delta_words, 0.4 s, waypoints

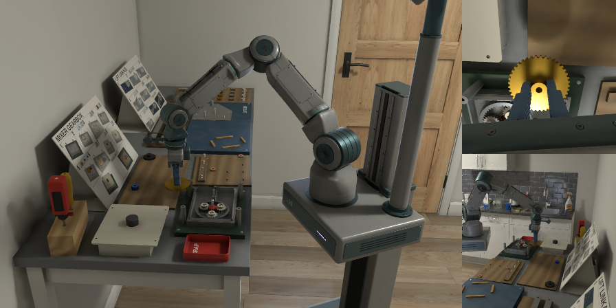R -172 737 1329, 0 100 0, -8 0 100, 21. Base. Camera 842, 0 44 90, 100 -1 0

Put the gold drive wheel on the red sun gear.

R right 100 up 12 near 63 tipaway 0 close 21
